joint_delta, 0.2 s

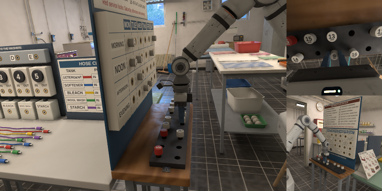R joints -12 30 106 1 44 5, 561 111 895, -1 0 -100, 11 -99 -1, 25. Torso joints 462. Camera 400 917 1249, 36 -89 -28, -93 -36 -7

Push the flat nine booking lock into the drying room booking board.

R500486495500518500475
